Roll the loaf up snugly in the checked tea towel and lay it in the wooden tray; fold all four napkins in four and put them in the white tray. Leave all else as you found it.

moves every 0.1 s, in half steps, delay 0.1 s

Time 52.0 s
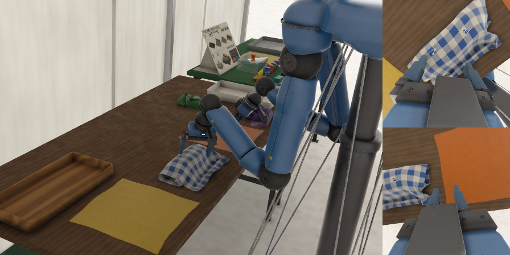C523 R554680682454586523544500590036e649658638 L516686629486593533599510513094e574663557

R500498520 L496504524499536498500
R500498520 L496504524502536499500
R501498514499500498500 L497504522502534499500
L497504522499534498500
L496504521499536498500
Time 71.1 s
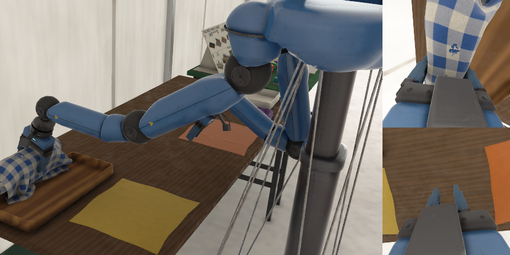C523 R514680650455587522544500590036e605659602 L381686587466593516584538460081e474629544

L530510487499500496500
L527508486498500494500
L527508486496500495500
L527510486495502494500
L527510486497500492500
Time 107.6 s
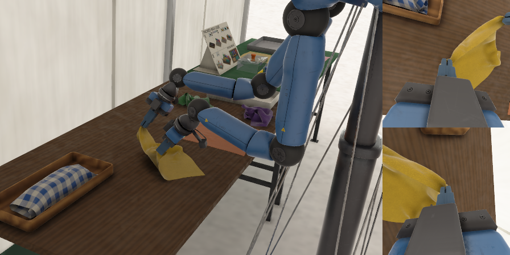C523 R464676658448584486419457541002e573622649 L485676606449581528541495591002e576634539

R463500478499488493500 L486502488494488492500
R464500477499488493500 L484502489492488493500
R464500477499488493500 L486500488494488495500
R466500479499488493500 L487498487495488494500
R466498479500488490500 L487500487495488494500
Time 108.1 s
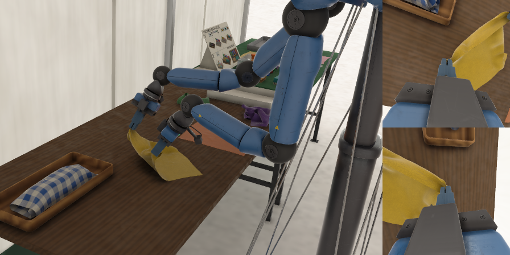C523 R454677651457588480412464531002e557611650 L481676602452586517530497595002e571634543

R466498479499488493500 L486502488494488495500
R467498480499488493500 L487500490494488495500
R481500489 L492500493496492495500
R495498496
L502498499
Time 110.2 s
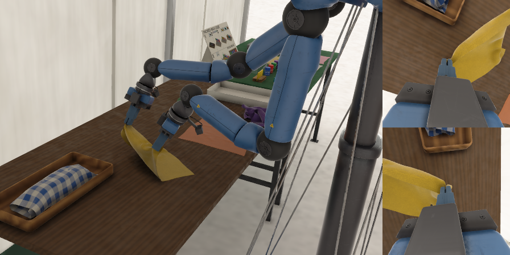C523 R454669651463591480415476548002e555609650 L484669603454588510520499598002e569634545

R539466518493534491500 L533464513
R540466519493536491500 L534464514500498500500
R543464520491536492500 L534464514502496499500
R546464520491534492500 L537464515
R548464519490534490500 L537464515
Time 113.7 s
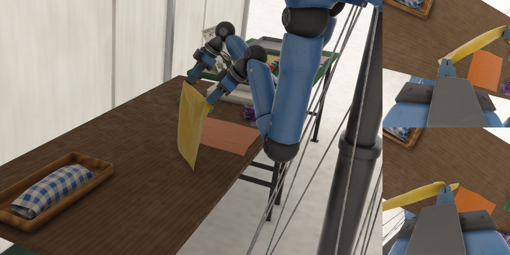C523 R508633675449586499479489597002e595631649 L525632621445579528531488594002e574634543

hold
hold
hold
hold
hold
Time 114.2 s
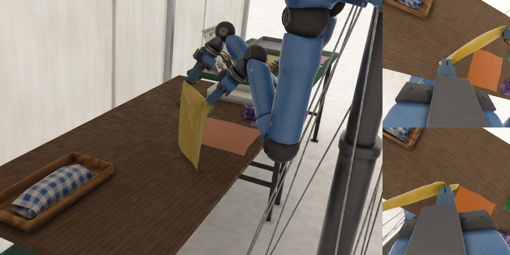C523 R508633675449586499479489597002e595631649 L525633621445579528531488594002e574634543

hold
hold
hold
hold
hold
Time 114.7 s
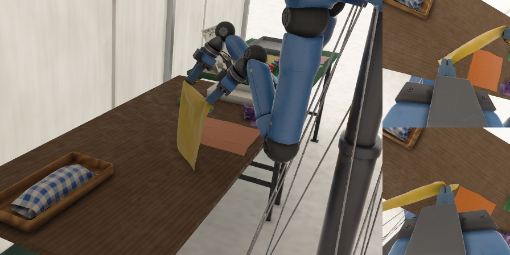C523 R508633675449586499479489597002e595631649 L525633621445579528531488594002e574634543

hold
hold
hold
hold
hold
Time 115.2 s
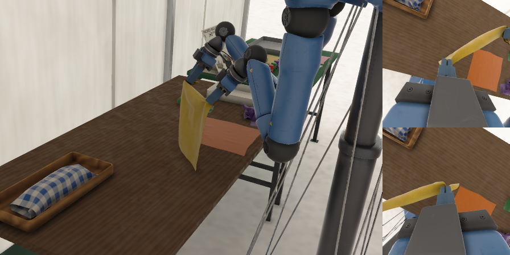C523 R508633675449586499479489597002e595631649 L525633621445579528531488594002e574634543

hold
hold
hold
hold
hold
hold
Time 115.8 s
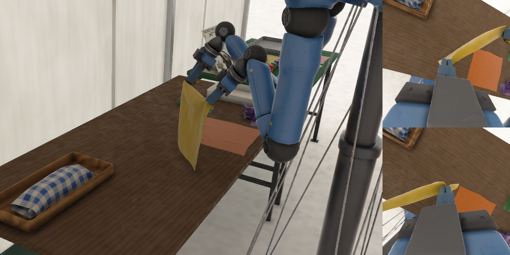C523 R508633675449586499479489597002e595631649 L525633621445579528531488594002e574634543

hold
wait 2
R489518496498500494500 L488518494495500494500
R477536493494500489500 L474536492489500489500
R464540490496500488500 L464540490485500487500
R457538487496500488500 L460538488485500487500
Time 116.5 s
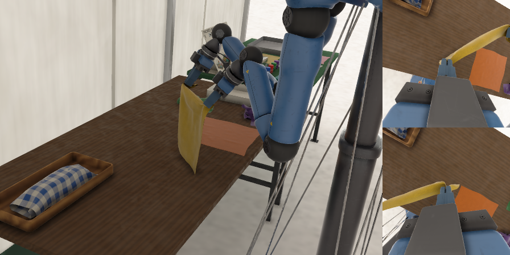C523 R505638674454589497479492597002e592630650 L522638620450583523530492595002e573634545

R451536485496498488500 L453536486487498487500
R442534481496496488500 L449536484491496489500
R438534479496496488500 L445534482493494491500
R436534479496496488500 L445534482491496492500
R437536481498496494500 L445538482494496495500
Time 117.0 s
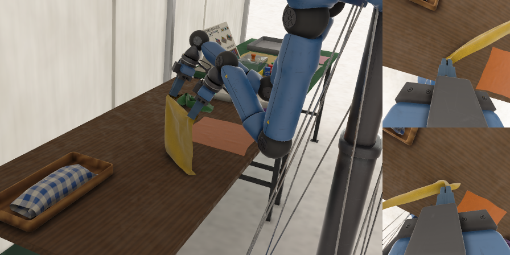C523 R489648669466594492475499597002e578624651 L508648616459590513527499596002e569633550

R440538481500496500500 L448540485499496498500
R442542481 L452542484500496500500
R444542483500498500500 L452542484500496500500
R447544483500496500500 L453544486500496500500
R447546483501496502500 L453546486
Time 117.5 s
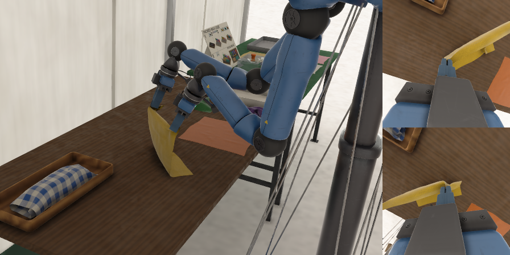C523 R472660663468594490472500596002e567618651 L493660612461592510523500597002e566633550

R448548485501496502500 L455548484501496502500
R449548484 L456550486
R452552484500498503500 L459552486500496500500
R456550486500496503500 L463550485498496501500
R475530491 L478530492
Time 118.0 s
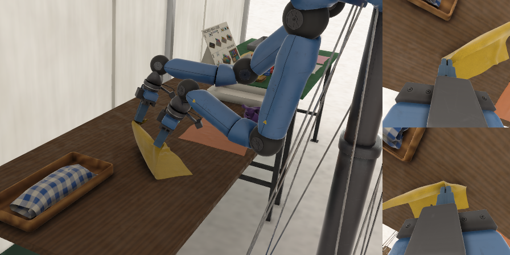C523 R458674659468594489468500595002e554608651 L481674607461592508520500598002e563632550

R493508498500500500500
hold
hold
hold
L500500500
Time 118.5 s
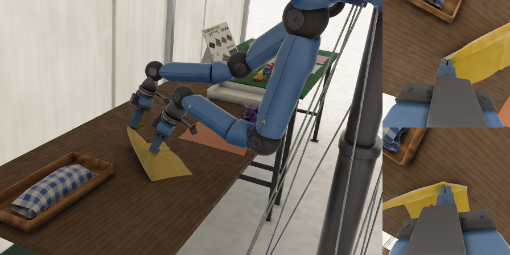C523 R456677658468594489468500595002e553606651 L479676607460591508520500598002e563632550

hold
L497500500
hold
hold
hold
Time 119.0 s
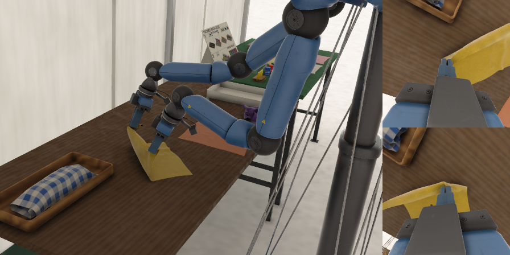C523 R456677658468594489468500595002e553606651 L479677607460591508520500598002e563632551

R517502525500486500500 L520504525501502502500
R534508550502470499500 L539508551501504502500
R540514555500464500500 L546514556500504503500
R540516548500466500500 L545516548500504503500
R543522535500468497500 L545522536501506502500
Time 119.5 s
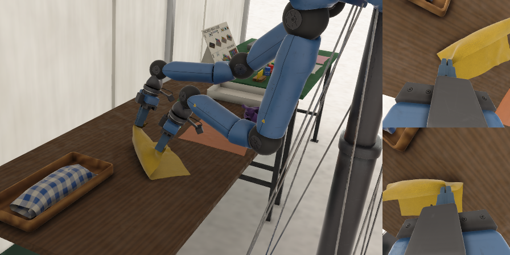C523 R463679668471594483448500586002e556608657 L486679617459591509522500598002e565632552

R545528526502468499500 L545530526501508502500
R548534519502468499500 L543536517501508502500
R544538514502468499500 L542538515502506503500
R537540515502470499500 L539540515502506503500
R532542515502472499500 L534540514501508502500
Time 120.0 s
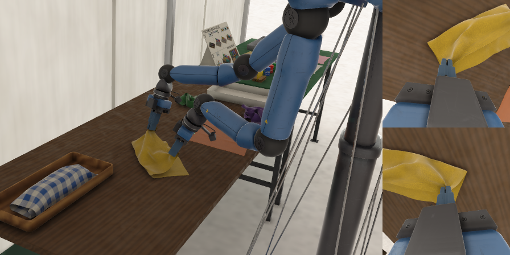C523 R475688674479595476425500566002e559610661 L499688623457589513528500596002e569633549

R527538515502474499500 L527540512501506502500
R523538510502474499500 L523538510501506502500
R519534508501478502500 L519534508
R516530508504482505500 L518532507500504500500
R515528506505484506500 L515528506501504502500
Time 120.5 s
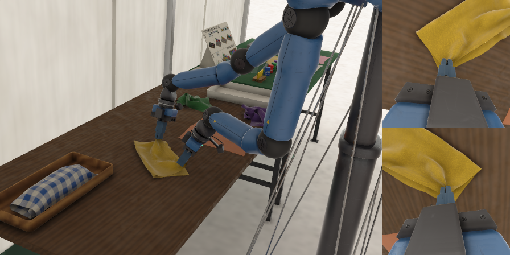C523 R482699677484595473412499547002e556605666 L505699626456589515533500594002e570633549

R512522506504486505500 L512522503501504502500
R507512502502490503500 L508512501
R501504502 L503504500
hold
hold
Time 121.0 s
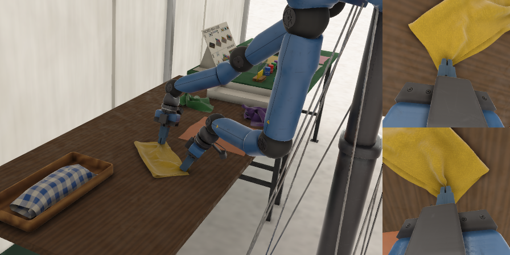C523 R484703678484595474408495538002e555604667 L507703627456588517535500594002e570633549

hold
R504500505 L503502498
R506502511500500500520 L508504497500500500518
R505502509
hold
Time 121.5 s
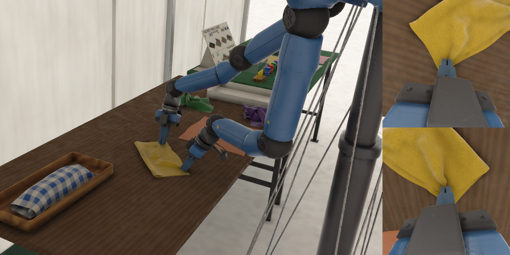C523 R485703679484595473408495538002e555603667 L508703627456588517535499594002e571633548

hold
hold
hold
R502500499500500500522 L500498500500500500520
hold
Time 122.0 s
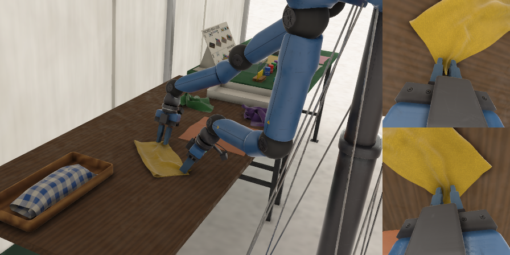C523 R485703680484595474408495538036e555603667 L508703627456588517535499594034e571633548

hold
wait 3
R500498500 L500498500
R501490504 L504490499
R505480509 L510480497
R507470509 L512470496
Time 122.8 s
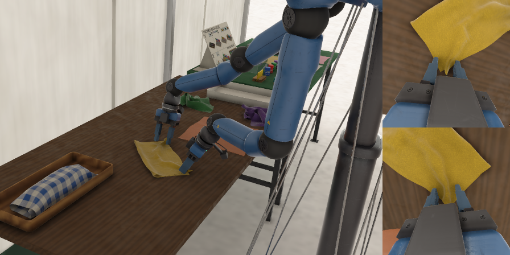C523 R485701681484595474408495538044e558607667 L509701626456588517535499594040e571634547

R511462507 L511462494
R517460499 L504460489
R527462489 L495462484
R545462480 L489462476
R554464476 L487462470
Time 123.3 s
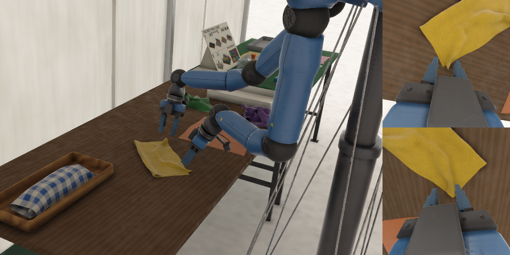C523 R492690680484595474408495538044e572619661 L509691623456588517535499594040e574634543

R538476483 L491476479
hold
hold
hold
hold
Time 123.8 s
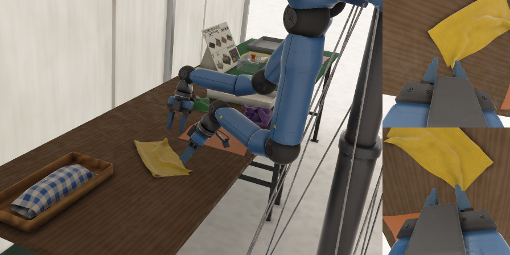C523 R496688678484595474408495538044e577623658 L508688620456588517535499594040e574634541

hold
R503498498 L502498499
hold
hold
hold
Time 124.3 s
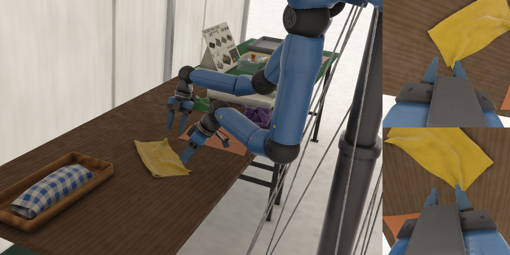C523 R497687677484595474408495538044e578623658 L508688620456588517535499594040e574634541

R513498485499510498500 L489504499500492490500
R527496469499520496500 L479508499498482481500
R529496462499522496500 L474508500498480478500
R526496462499522496500 L476510498501480479500
R523500462499522496500 L476510498501480479500
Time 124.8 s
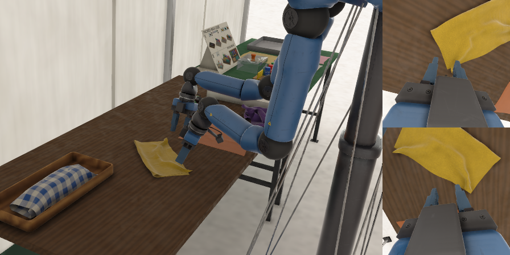C523 R502687670482595476415498553044e586627653 L503690620468594512521495598040e569633548

R518500461499520496500 L476508498500480477500
R513502462499520496500 L476508501500478477500
R511502461500520497500 L476508501498480478500
R511504461500520500500 L477508500498480478500
R509504460500520500497 L477508500501480479500
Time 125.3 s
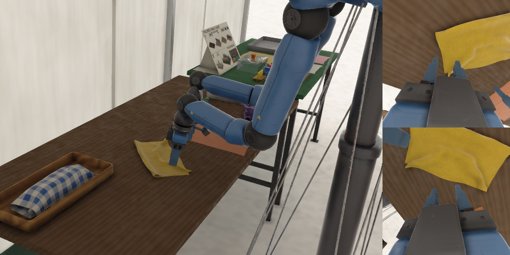C523 R506687659480596479427500569044e594631647 L496693620488599507500493600040e558631558

R508506458500518497500 L477508500501480479500
R507510457500518497500 L477506500500480477500
R503510455500520500500 L476506501500480477500
R503512455500520500500 L476508501500478480500
R500514454500518500500 L476508501500478480500
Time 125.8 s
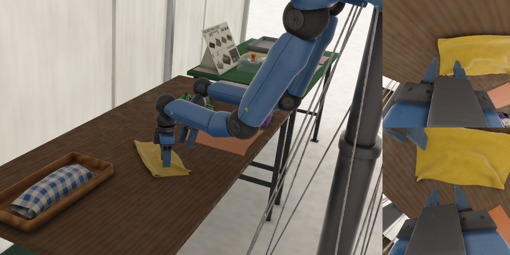C523 R508690647478596484441500581041e599632643 L490695620507600507479495598040e546626565

R497514454500518500500 L477506503500480477497
R495516451502520499500 L476506501500480477497
R492518451502520499497 L477506500500482480497
R489518450500520500500 L486502501501488489500
R490518455499518498500 L496500501500496497500
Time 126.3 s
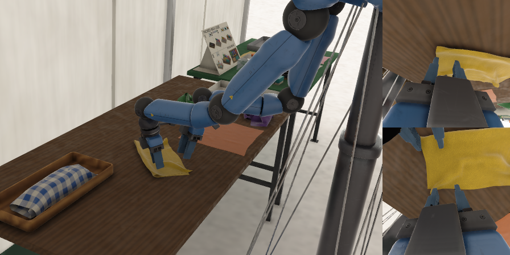C523 R506695634476597489458500591041e600632640 L484697620524597510462500592037e533618570

R495510471500510500500
hold
hold
hold
hold
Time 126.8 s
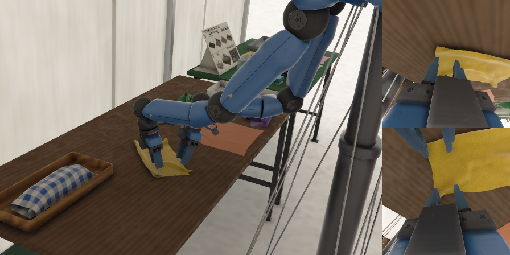C523 R505696630476597490462500592038e599632639 L484697620524597510462500592037e533618570

hold
R500500500
hold
hold
R498514501 L502512499
R497528500 L503524500
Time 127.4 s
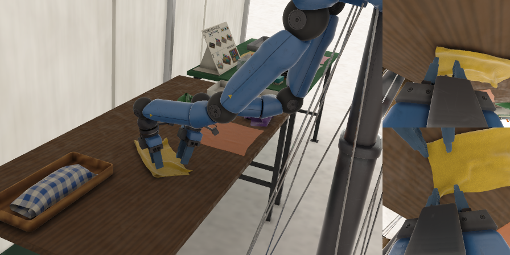C523 R505697630476597490462500592038e599632639 L484698620524597510462500593037e532617570

R494532499 L501528502
R494528499 L501526502
R497520500500502500500 L500520500
R500512500 L500512500
R502508499 L500508500
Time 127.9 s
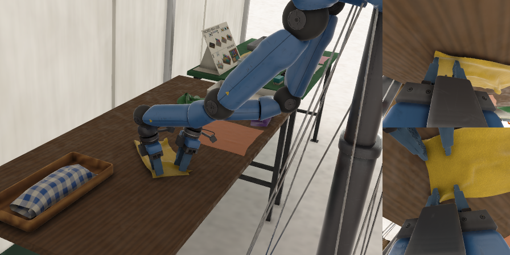C523 R504704630476597490463500593038e597632639 L484704620524597510462500593037e530615572

R502506499 L500506500
hold
hold
R500504500499500498490 L500502500500500500490
R501504502499500498490 L500502500500500500490
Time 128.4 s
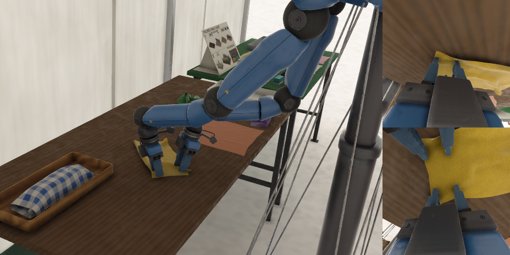C523 R504705630476597490463500593038e596631639 L484705620524597510462500592037e529615573

R501504502500500500490 L500502500500502500490
hold
R502504499 L500502500502500499500
L500502500502500499503
L500502500500500500500
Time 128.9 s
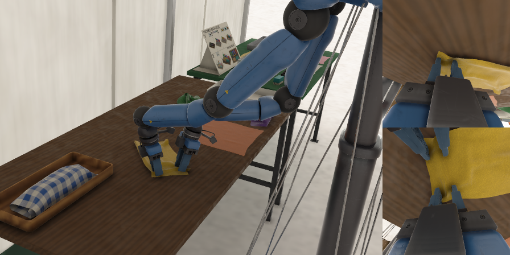C523 R504705630476597490463500593028e596631639 L484705620524597510463500593030e529615573

hold
R502504499499500498492 L502504499500500500490
L500504500500500500490
L500502500500500500490
hold
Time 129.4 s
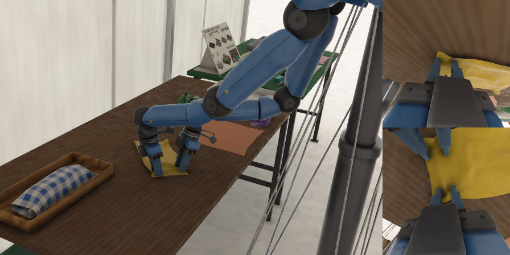C523 R504705630476597490463500593020e596631639 L484705621524597510462500593020e529614573

R500504500500500500503 L502504499500500500503
hold
R502504499500500500492 L502502499502500499492
hold
R501504502500500500490 L500504500500500500490
R501504502500500500490 L500504500500500500490
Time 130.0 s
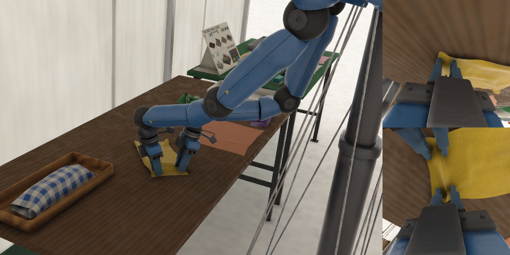C523 R504705630476597490463500593023e596631639 L484705620524597510462500593023e529615573

R500504500500500500490 L502502499500500500490
R500504500499500498503 L502504499500500500503
hold
hold
R503504500500500500492 L502502499499500498492
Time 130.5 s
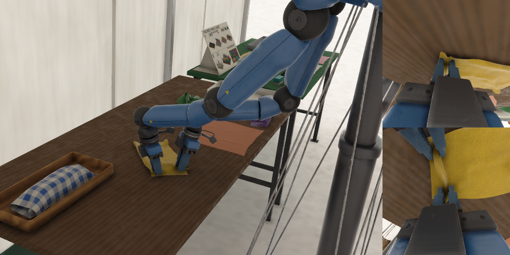C523 R504705630476597490463501593015e596631639 L484705621523597510462500593015e530615572

R503504500500500500492
R500504500500498500492
hold
hold
R503504500500500500504 L500504500500500500504
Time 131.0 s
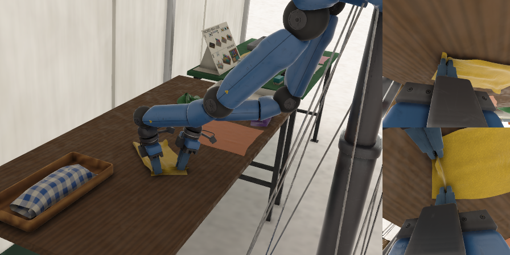C523 R504705630476597490462500593005e596631639 L484705620524597510462500593005e529615573

R501504502502500499495 L500504500500500500495
hold
hold
hold
hold
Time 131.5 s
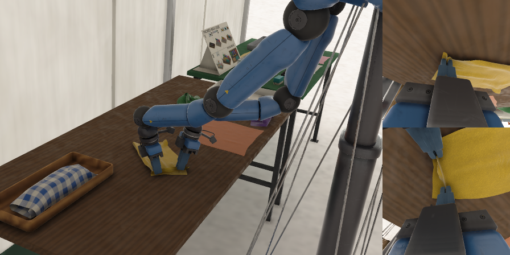C523 R504705630476597490462500593002e596631639 L484705620524597510462500593003e529615573

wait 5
R503496500
R502488499500500500521
R504490495
R504496489500500500540
R505498486500500500534
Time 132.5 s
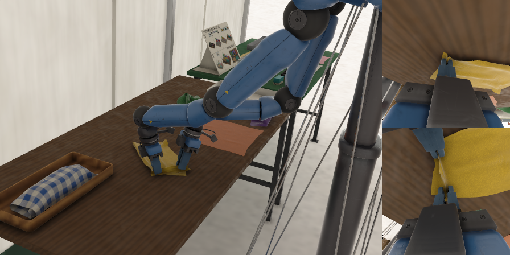C523 R505703629476597490462500593026e597632638 L484705620524597510462500593003e529615573

R505500486
hold
R500500497
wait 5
R498500501
hold
R497500500
hold
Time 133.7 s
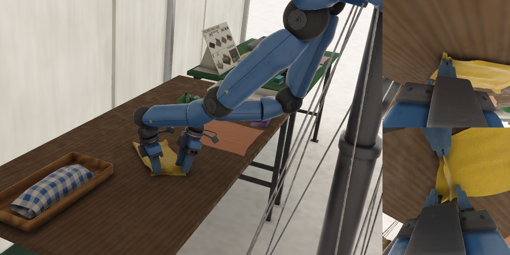C523 R506703627476597490462500593046e598632638 L484705620524597510462500593003e529615573

hold
R492502503500500500494
R485506507
R489508506
R497508502
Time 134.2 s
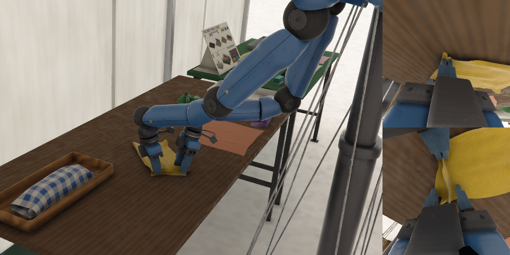C523 R504704628476597490462500593040e596631638 L484705620524597510462500593003e529615573

R500508500
R500508500
hold
R500506500499500498490
R498506501499500498490
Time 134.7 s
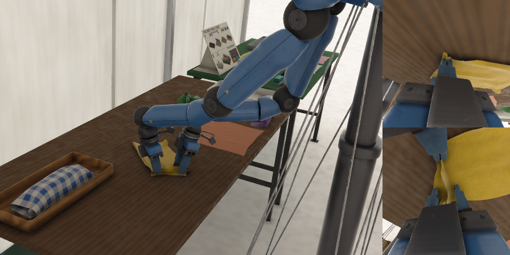C523 R504705628476597491462500593040e595631638 L484705620524597510462500593003e529615573

R500506503500500500490
R499506506
R499506506499500498490
R499506506
R499506506499500498490
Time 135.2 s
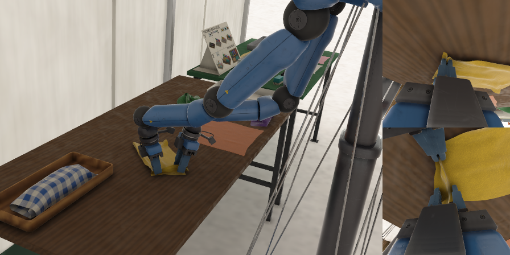C523 R503705629476597490462500593030e595631638 L484705620524597510462500593003e529615573

R499506506
R498506504500502500490
R499506506500502500490
R501506504499500498495
R499506506499500498495
